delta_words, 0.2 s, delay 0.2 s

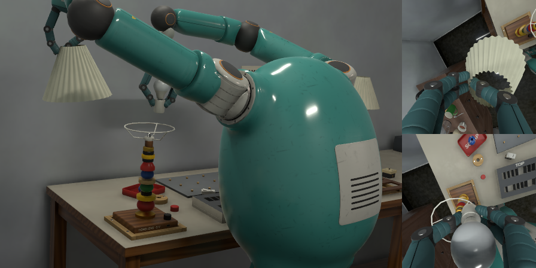R -105 247 1678, -1 100 1, 95 0 30, 19, tips 0 -18 144, 12 18 145, -12 19 146. L -336 98 1445, -21 98 -3, 97 22 9, 0, tips 0 8 145, 12 -6 147, -12 -6 147. Base. Camera 601, 1 19 98, 100 -7 0

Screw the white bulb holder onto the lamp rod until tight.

R left 18 down 16 near 59 ccw 6 close 15t500520491i500484494m500481493 L right 0t500493497i500505498m500506497 B500500500
